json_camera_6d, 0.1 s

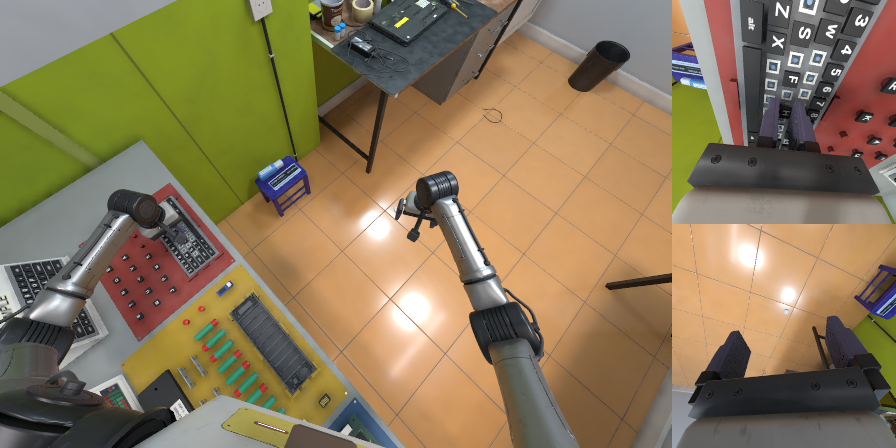R 239 -21 774, 0 36 93, -97 -24 9, 94. L -494 19 790, 0 36 93, -72 64 -25, 15. Camera 772, 0 -36 -93
{"right": {"position": [0.239, -0.021, 0.774], "rotation": [-0.257, 0.901, -0.350, -0.966, -0.240, 0.094], "gripper": 0.094}, "left": {"position": [-0.494, 0.019, 0.790], "rotation": [0.693, 0.672, -0.262, -0.721, 0.645, -0.253], "gripper": 0.015}}

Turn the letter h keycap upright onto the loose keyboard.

{"right": {"position": [0.239, -0.021, 0.774], "rotation": [-0.257, 0.901, -0.350, -0.967, -0.239, 0.093], "gripper": 0.094}, "left": {"position": [-0.495, 0.020, 0.792], "rotation": [0.692, 0.672, -0.262, -0.722, 0.644, -0.253], "gripper": 0.009}}
